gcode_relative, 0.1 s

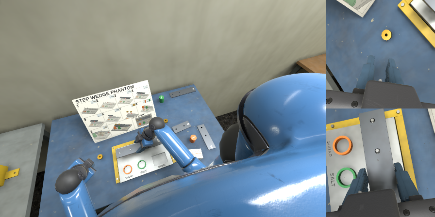R 385 -32 78, 9 53 -84, 98 -17 -1, 50. L 399 216 123, 48 1 -88, -80 -42 -44, 24. Base. Head -29 56. Camera 94 -34 832, 49 -27 -83, -48 -88 0

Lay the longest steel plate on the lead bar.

T1 G91 G1 X-0.1 Y0.0 Z-1.6 A0.0 B0.0 C0.0 S39.8
